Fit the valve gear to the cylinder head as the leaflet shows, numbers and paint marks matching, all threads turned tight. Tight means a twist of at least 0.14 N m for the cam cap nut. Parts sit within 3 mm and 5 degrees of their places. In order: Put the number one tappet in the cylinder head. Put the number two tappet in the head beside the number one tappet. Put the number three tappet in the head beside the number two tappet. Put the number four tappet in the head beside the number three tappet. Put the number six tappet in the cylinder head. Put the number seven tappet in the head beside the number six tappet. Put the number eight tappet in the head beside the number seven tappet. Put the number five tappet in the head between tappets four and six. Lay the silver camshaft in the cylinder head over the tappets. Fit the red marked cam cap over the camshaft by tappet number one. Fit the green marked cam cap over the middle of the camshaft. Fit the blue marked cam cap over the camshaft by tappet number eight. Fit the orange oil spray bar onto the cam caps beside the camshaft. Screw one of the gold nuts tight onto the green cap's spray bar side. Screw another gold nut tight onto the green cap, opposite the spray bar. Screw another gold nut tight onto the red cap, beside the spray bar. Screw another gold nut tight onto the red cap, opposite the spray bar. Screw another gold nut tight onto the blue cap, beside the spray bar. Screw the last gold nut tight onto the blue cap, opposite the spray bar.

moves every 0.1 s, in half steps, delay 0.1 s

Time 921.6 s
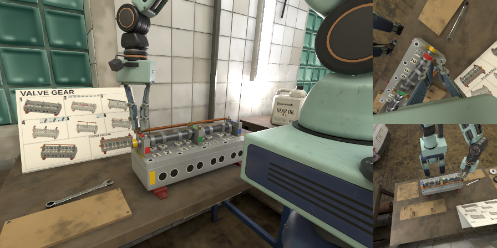C516 R461535387500600500402500521013e526409364

R500500500502616501500
R500500500501616498500
R500500500501616498500
R501500498500614500500
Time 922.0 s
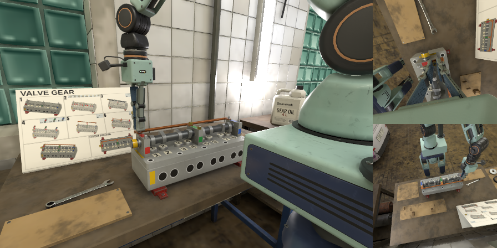C516 R461535387500600500453500588013e523409359

R501500498500614500500
R501500498500616500500
R501500498500616500500e482500469
R501500498500616500500
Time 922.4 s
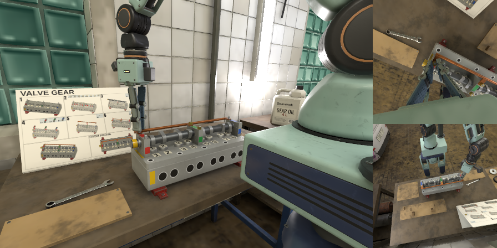C516 R461535387500600500526500596013e520408353

R501500498500616500500
R501500498500614500500
R501500498498614499500
R501500498498616499500
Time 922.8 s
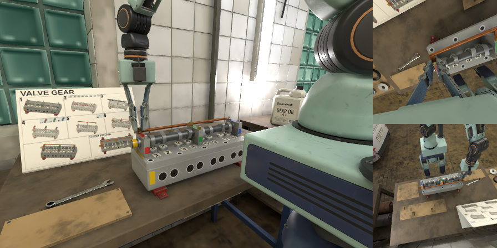C516 R462535387500600500595500532013e517409347

R501502498500616500500
R499502497501616498500
R499502497501614498500e478510465
R499502497500616500500
